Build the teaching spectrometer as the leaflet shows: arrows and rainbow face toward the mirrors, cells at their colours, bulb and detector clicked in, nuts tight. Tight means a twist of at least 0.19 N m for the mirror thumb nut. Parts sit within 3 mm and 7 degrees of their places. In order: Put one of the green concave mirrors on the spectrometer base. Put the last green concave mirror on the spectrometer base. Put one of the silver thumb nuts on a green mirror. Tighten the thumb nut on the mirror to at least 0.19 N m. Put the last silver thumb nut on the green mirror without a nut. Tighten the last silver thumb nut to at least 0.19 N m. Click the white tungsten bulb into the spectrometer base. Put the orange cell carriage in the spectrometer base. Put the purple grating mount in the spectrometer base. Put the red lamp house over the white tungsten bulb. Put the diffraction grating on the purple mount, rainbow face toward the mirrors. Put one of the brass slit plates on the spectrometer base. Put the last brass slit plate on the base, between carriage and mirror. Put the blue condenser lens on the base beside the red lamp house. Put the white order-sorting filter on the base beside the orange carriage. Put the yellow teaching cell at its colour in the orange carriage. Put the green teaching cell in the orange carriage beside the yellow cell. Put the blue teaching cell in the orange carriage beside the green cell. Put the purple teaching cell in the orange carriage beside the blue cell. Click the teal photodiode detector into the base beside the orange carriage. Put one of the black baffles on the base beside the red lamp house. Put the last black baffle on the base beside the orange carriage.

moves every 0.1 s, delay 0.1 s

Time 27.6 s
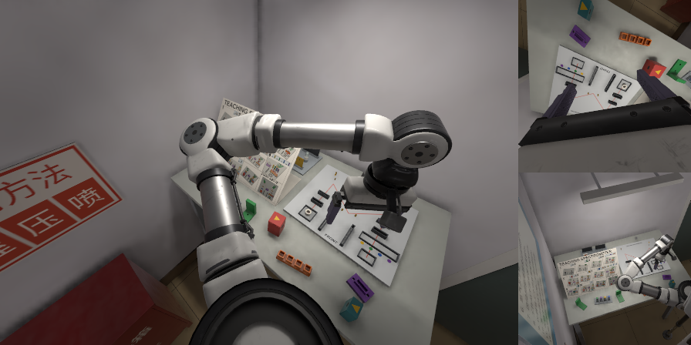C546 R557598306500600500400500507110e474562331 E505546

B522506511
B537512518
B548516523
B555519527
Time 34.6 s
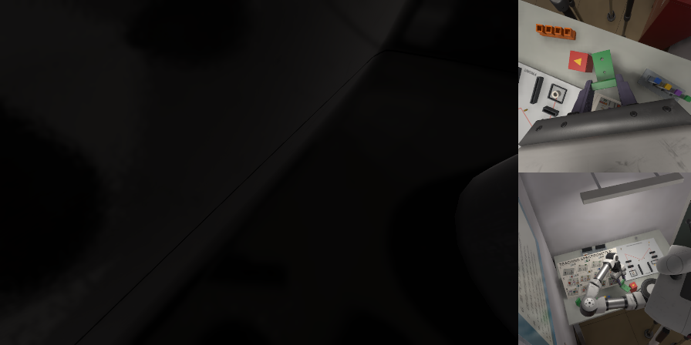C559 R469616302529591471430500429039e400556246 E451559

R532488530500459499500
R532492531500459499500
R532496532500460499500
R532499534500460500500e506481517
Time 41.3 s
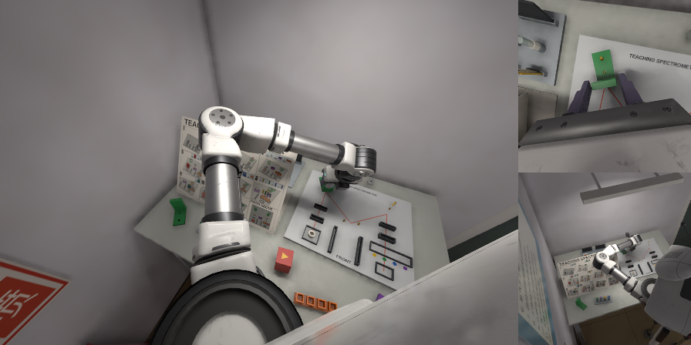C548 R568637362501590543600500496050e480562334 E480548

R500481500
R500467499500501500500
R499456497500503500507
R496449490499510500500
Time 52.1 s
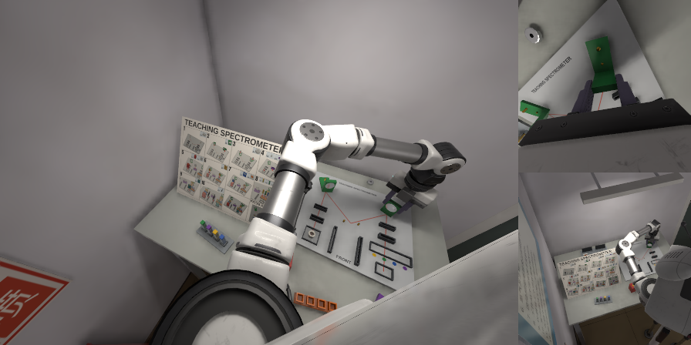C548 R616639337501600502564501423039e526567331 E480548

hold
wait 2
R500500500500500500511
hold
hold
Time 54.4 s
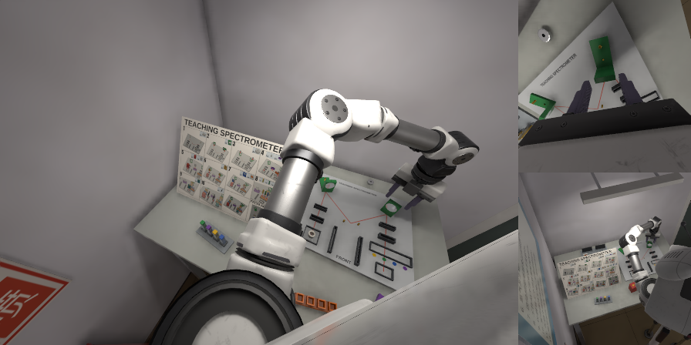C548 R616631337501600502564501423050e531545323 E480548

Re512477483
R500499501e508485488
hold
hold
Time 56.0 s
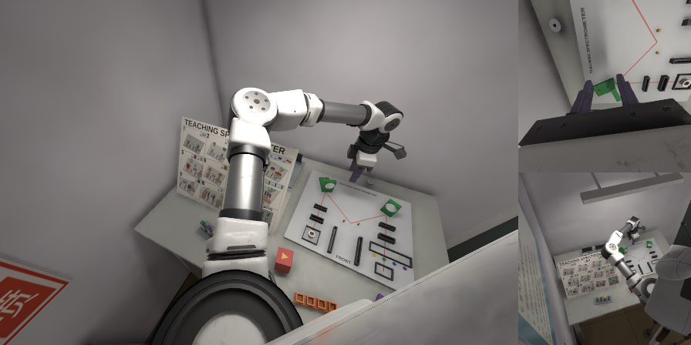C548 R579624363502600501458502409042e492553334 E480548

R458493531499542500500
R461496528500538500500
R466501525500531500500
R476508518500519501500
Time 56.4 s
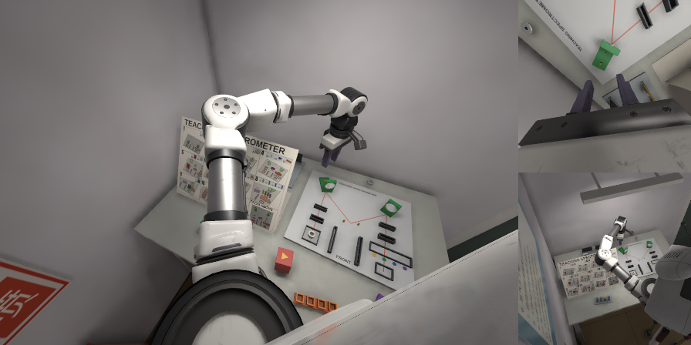C548 R561622376502600499415501448042e480557333 E480548

R485513511500509501500
R493510504
R498503501
hold
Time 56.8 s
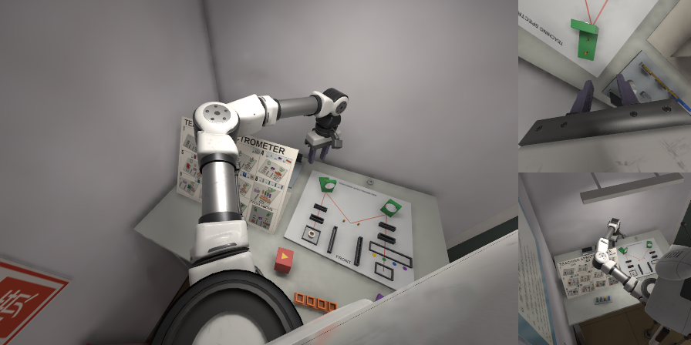C548 R555625380502600499409501459042e478559333 E480548

hold
B501500496
B503501486
B506502471
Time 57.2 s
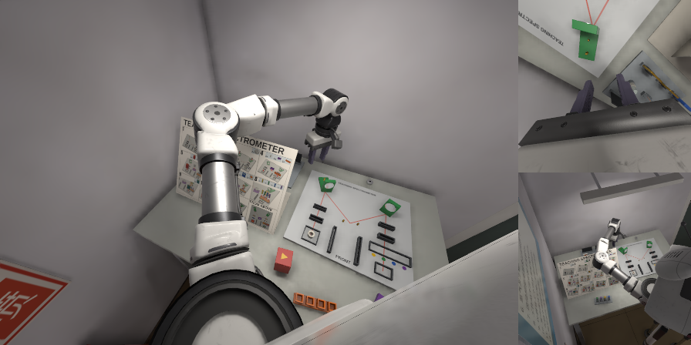C548 R555625380501600499409501459042e479559334 E480548

B509502456
B511502444
B513503436
B514504432
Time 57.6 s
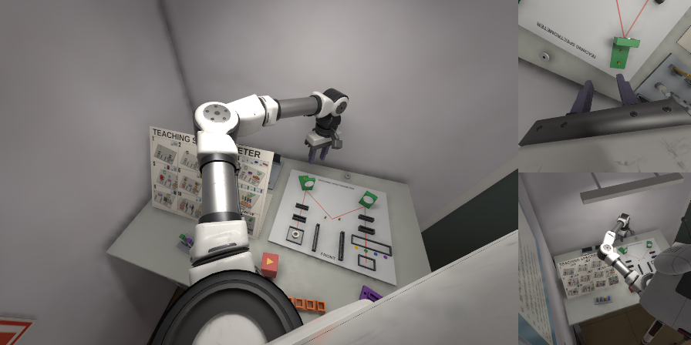C548 R555625380501600499409501459042e478559334 E480548

B514503432
B513503437
B511503445
B509502456
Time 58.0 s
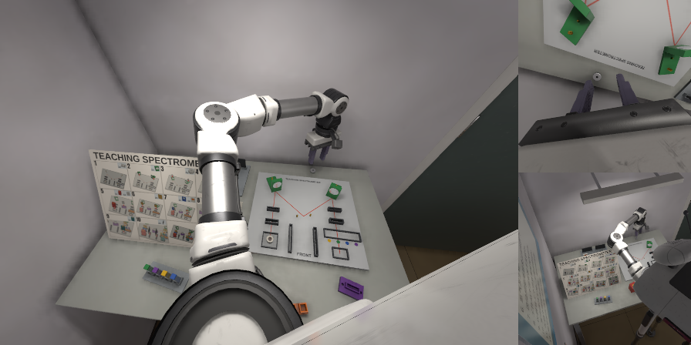C548 R555625380501600499409500459042e478559333 E480548

B506501469
B503501485
hold
hold
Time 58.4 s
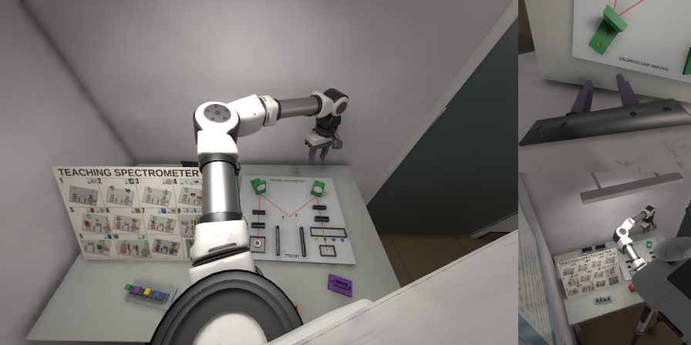C548 R555625380501600499409500459042e479559334 E480548

hold
hold
hold
hold
Re501495499
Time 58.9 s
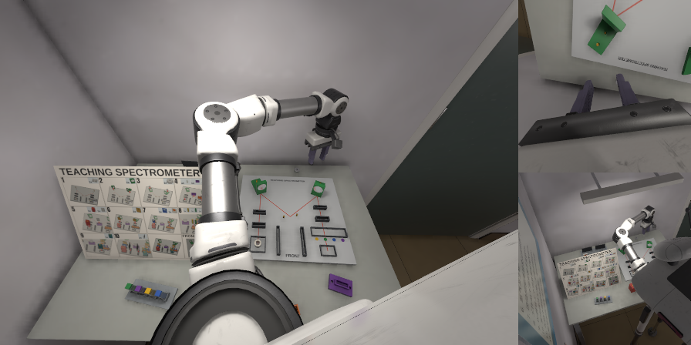C548 R556625380501600499409501459042e479559334 E480548

Re504485497
Re508475495
Re510471493
Re511472492
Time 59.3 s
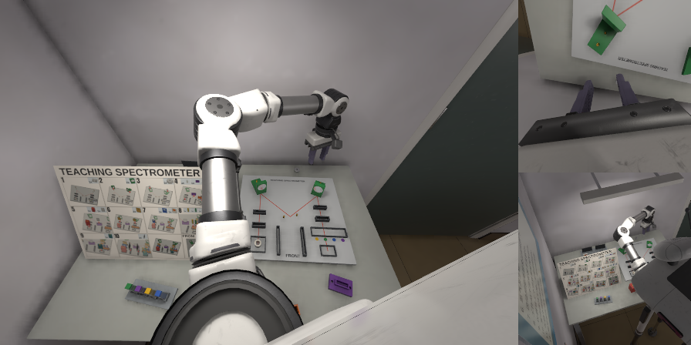C548 R556626380501600499409501459042e481550332 E480548

Re513474492
Re510481493
hold
R499500500
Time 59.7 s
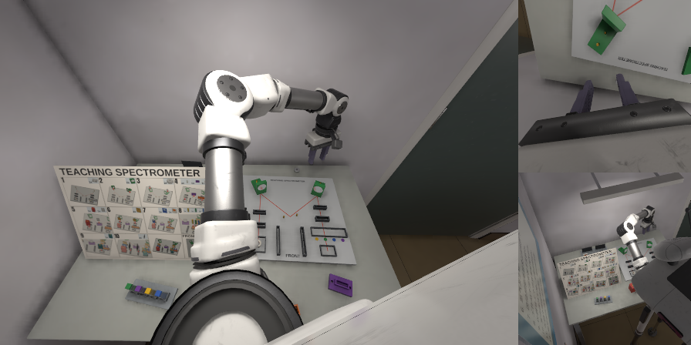C548 R556625380501600499409501459042e485542329 E480548

hold
hold
R499501501
R495507505500503500500e496509504
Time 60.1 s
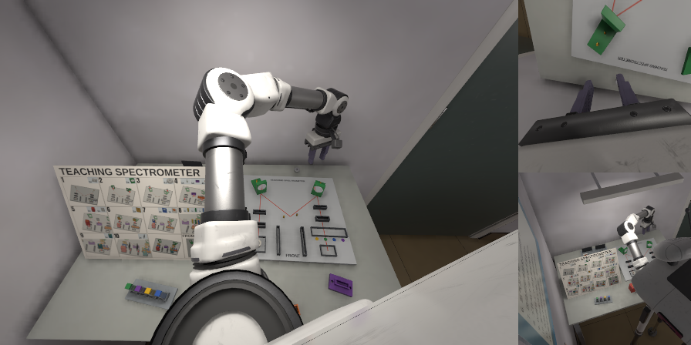C548 R555625380501600499409501459042e485542329 E480548

R490514509500508500500e491518507
R483522514500516500500e488523507
R479527517501521501500e489524506
R481525515501519501500e492520505
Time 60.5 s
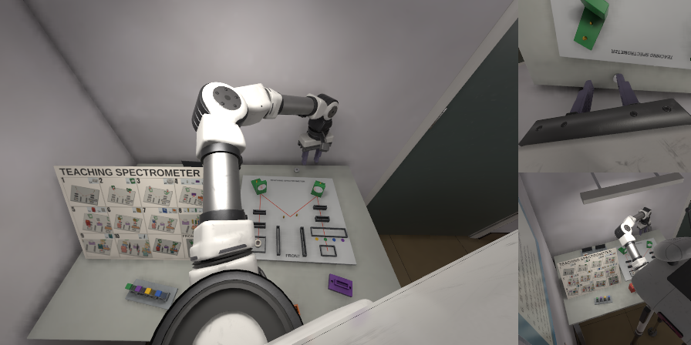C548 R549634385500600499402500479042e481551332 E480548

R487519511501515500500
R490515509501512500500
R490515508501511500500
R492515506500508500500
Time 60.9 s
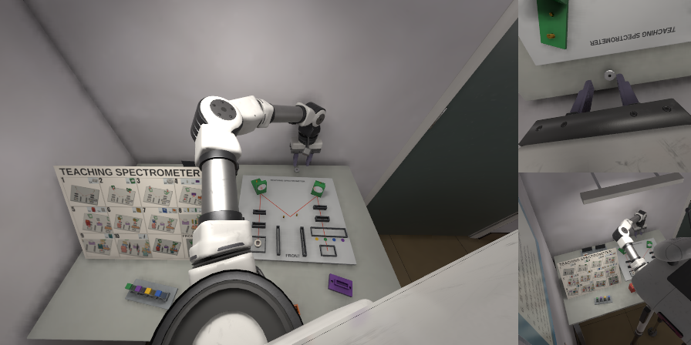C548 R543642390500600500400500500042e479557333 E480548

R494514504500505500500
R497509503500503500500
R499504501
R500502500
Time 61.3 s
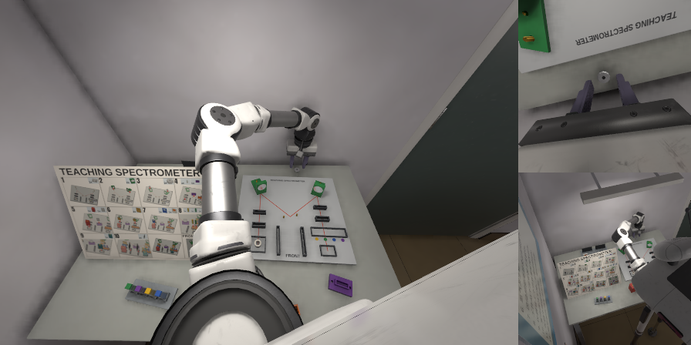C548 R542646391500600500400500505042e478560334 E480548

hold
hold
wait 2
R501509499
R501518498500500500473
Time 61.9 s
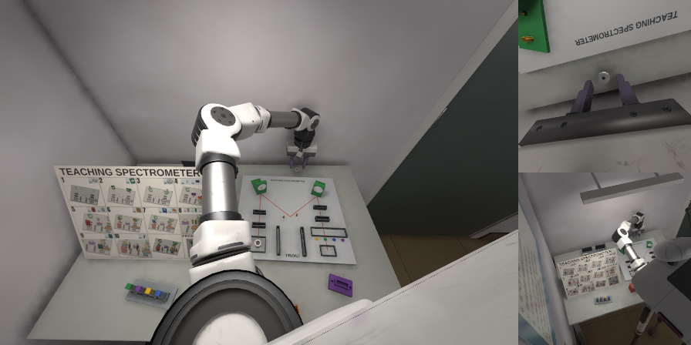C548 R542646391500600500400500505042e478561334 E480548

R501514499
hold
R500500500
hold
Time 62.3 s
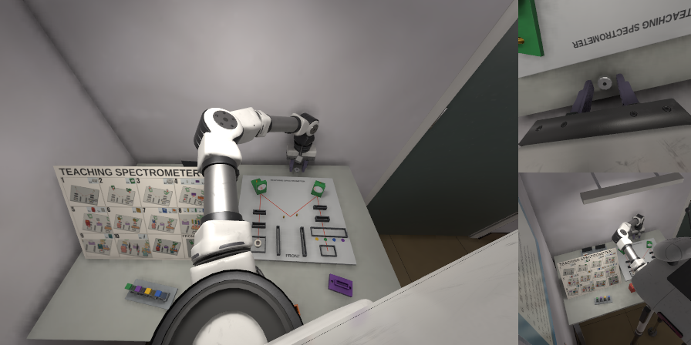C548 R542651391500600500400500505038e479563334 E480548

hold
hold
hold
R500499499
R502493498500496500500
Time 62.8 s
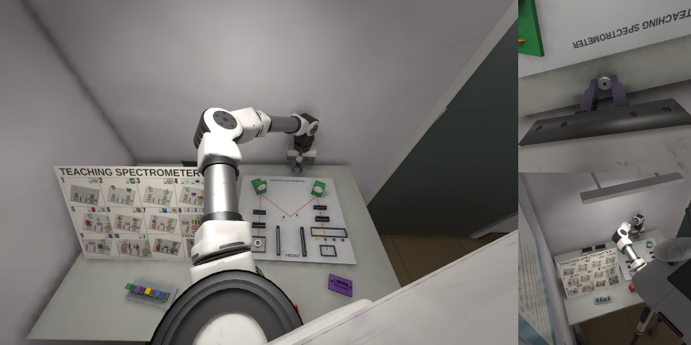C548 R542651390500600500400500505023e479563334 E480548

R504486496500490500500
R506485493500479500500
R508487490500468500500
R510489488500462500500e507482497
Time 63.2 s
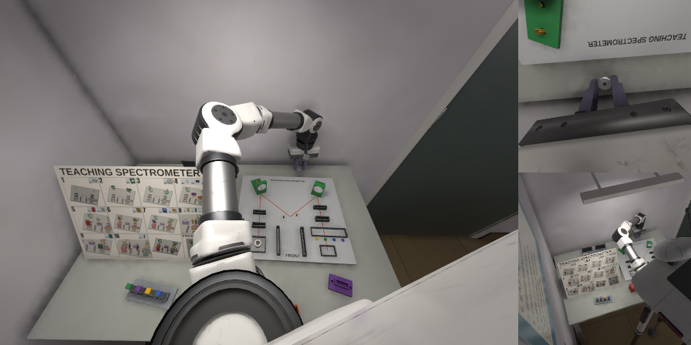C548 R545645388500600500403500474023e479558333 E480548

R511490487500460500500e508480496
R512492486500460500500e504490498
R512493486500459500500e502495499
R512494487500459500500e502496499
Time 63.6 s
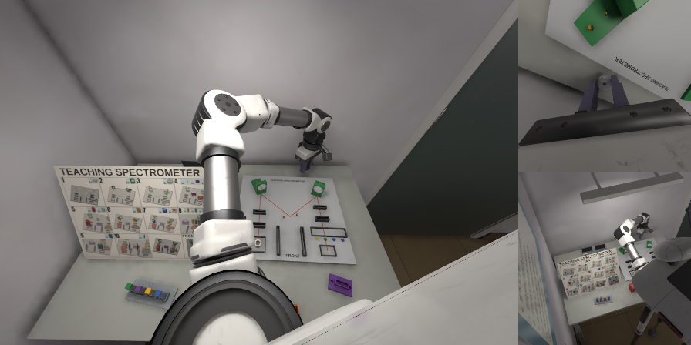C548 R550642382500600500435500424023e481552332 E480548

R512493487500459500500e501497499
R512493486500459500500e500500500
R511493486500459500500e499500500
R512494486500459499500e502496499
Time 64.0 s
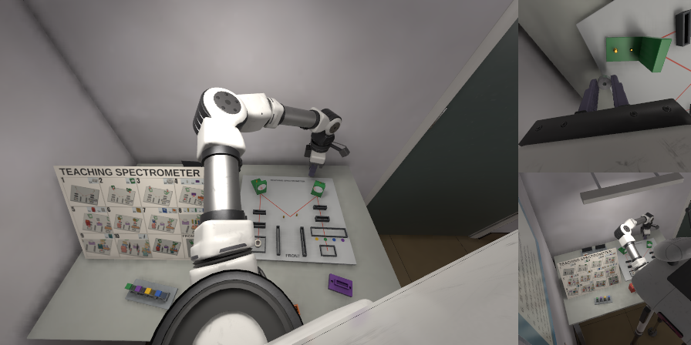C548 R555639376500600500491500400023e482551332 E480548

R512495486500460499500e502499500
R512497486500462500500e503500500
R511499487500466500500
R509503490500477500500
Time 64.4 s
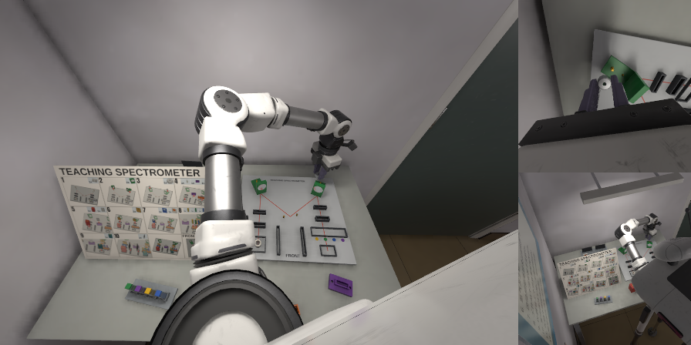C548 R560637370501600501546500411023e483550332 E480548

R506506493500488500500
R503506496500495500500
R501503498501498500500
hold
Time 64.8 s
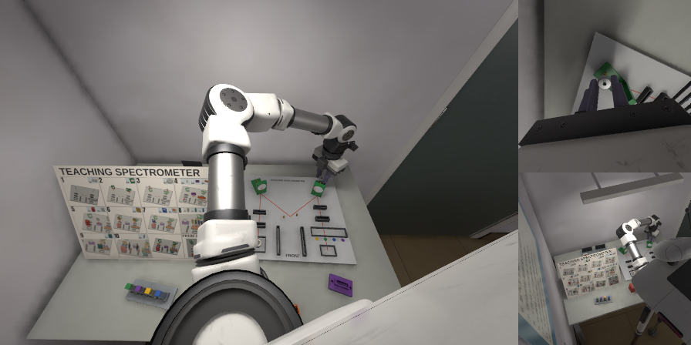C548 R562639368500600501556501417023e485549332 E480548

R500500500
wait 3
R500500500
R501503500499499500500
R501505500
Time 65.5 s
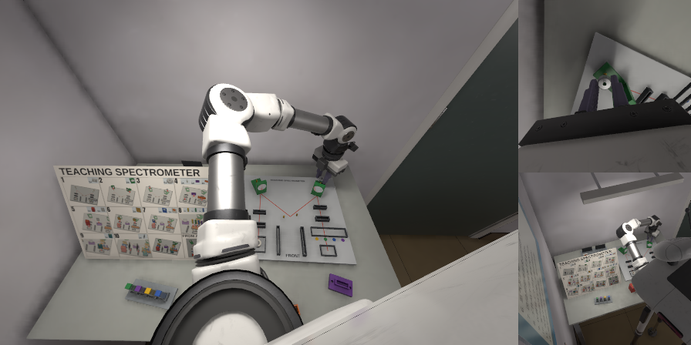C548 R562640368500600501556501417023e485550332 E480548

R501506500499500500500
R501505500
R500505500
R500506500
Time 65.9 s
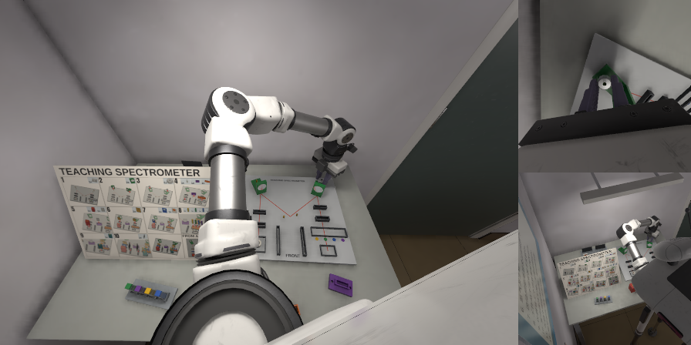C548 R562642368500600500556500417023e486552333 E480548

R500506500
R500506500
R500505500
R500500500
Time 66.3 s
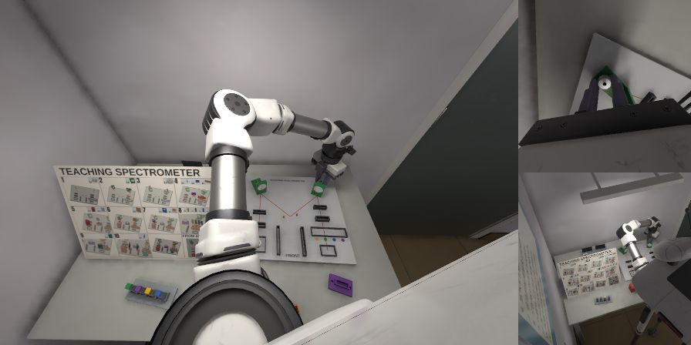C548 R562644368500600500556500417023e486553333 E480548

hold
hold
hold
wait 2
R500500501500521500500
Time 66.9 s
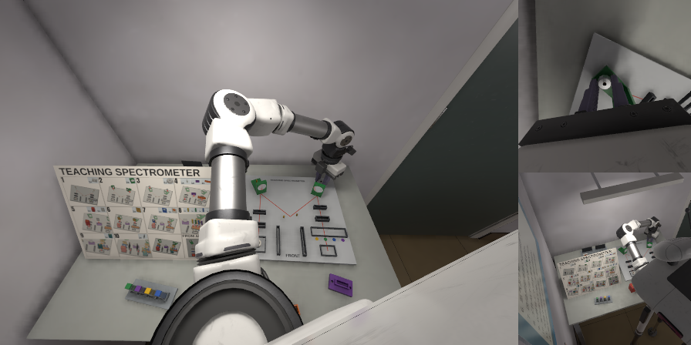C548 R562644368500600500556500417023e486552333 E480548

R500500501500543500500
R500500501500551500500
R501500501500551500500
R501500500500551500500
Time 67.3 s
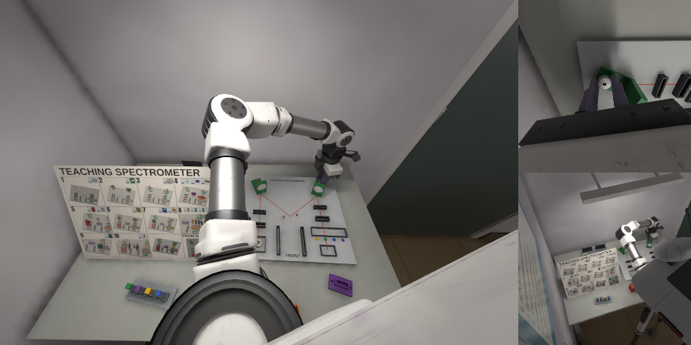C548 R562644368500600500499500400023e484557334 E480548

R501500500500551499500
R500500500500551499500
R500500500500551499500
R501500500500551500500
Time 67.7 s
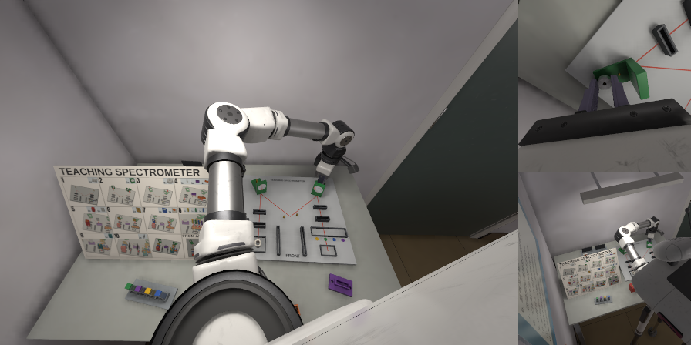C548 R562644368500600500430500428023e482561335 E480548

R501500500500551500500
R501500500500552500500e500505501
R501500500500552500500
R501500500500551499500
